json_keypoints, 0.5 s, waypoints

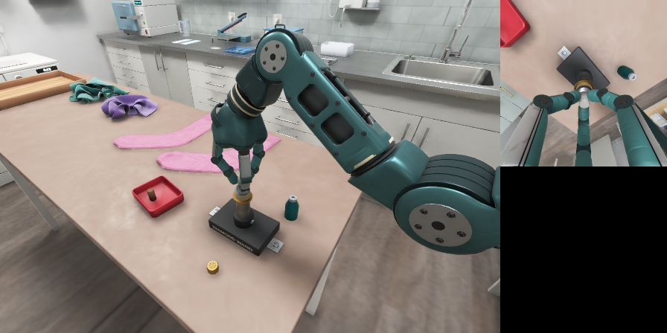R 646 -85 150, 0 0 -100, -97 -22 0, 14, tips 0 -14 152, 14 8 152, -14 8 152. Base. Camera 436 227 460, 42 -69 -60, -86 -51 -2
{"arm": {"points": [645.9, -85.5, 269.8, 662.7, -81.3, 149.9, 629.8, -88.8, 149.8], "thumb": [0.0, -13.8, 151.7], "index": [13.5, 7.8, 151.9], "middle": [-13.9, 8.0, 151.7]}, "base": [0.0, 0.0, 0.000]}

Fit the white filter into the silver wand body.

{"arm": {"points": [645.2, -80.7, 292.5, 671.9, -73.6, 172.6, 618.6, -87.0, 172.5], "thumb": [0.0, -27.5, 152.2], "index": [23.9, 13.6, 152.3], "middle": [-22.5, 13.4, 151.4]}}
